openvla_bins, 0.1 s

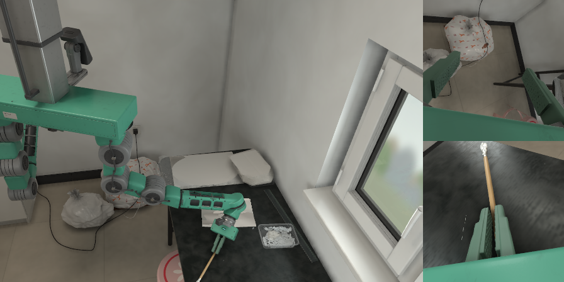R 11 491 1457, -41 86 -30, -89 -32 31, 7. L -797 -73 1882, 40 22 89, 92 -12 -38, 104. Base. Camera 1264, 8 -80 -59

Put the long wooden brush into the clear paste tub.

128 123 124 128 128 128 0 128 128 128 128 128 128 255 128 128 128
